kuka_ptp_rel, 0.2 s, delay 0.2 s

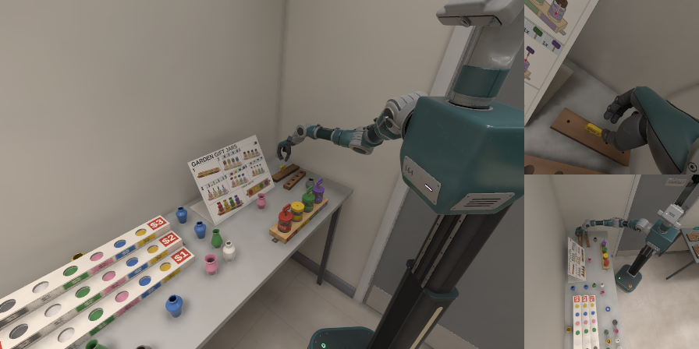R joints -16 51 39 55 54 -45 -6, 290 -761 117, 1 1 -100, 69 -73 0, 16, tips 15 32 125, 24 62 125, 7 63 125, -10 40 66, -21 39 60. Torso joints 913. Base. Camera 511 478 780, -7 -85 -53, -100 6 3

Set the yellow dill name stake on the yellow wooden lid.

PTP_REL {A1 0.04, A2 0.02, A3 -0.02, A4 -0.06, A5 0.03, A6 0.01, A7 -0.04}
GRIP(16.0)
